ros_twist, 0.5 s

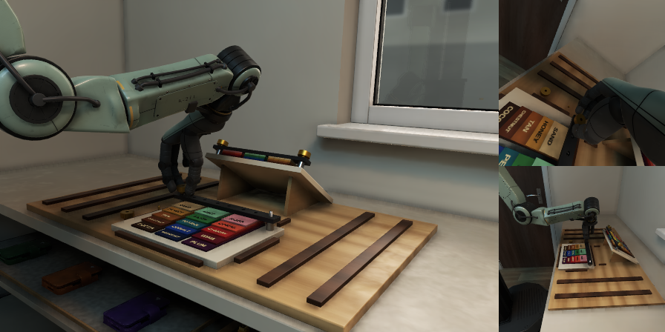R 565 -149 72, 0 1 -100, 39 92 1, 21, tips 19 35 148, 30 77 149, 8 74 150, -13 48 79. Camera -167 -533 277, 93 31 -20, 32 -95 3

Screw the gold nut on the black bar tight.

twist: {linear: {x: 0.000, y: -0.002, z: 0.000}, angular: {x: -0.01, y: 0.01, z: -0.34}}
gripper: {position: 0.002}
thumb: {thumb_x: 0.004, thumb_y: 0.025, thumb_z: -0.011}
index: {index_x: 0.000, index_y: -0.012, index_z: -0.005}
middle: {middle_x: -0.002, middle_y: -0.014, middle_z: -0.007}
ring: {ring_x: 0.000, ring_y: -0.002, ring_z: -0.009}
